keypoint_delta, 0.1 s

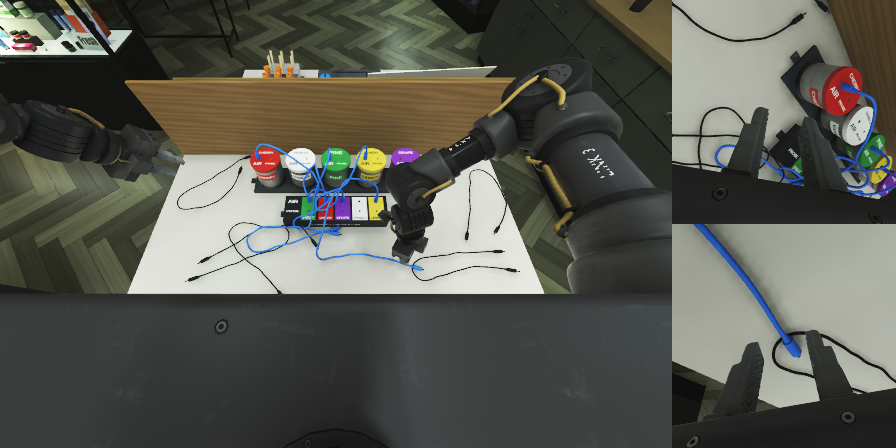R 214 638 225, 22 97 -9, 54 -4 84, 38. L -415 443 394, 26 86 43, 69 -48 54, 28. Base. Head 0 63. Camera 707, 0 89 46, 100 0 0

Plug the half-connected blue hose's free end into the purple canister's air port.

R507515488534491491512494502 L500500500 B500500500
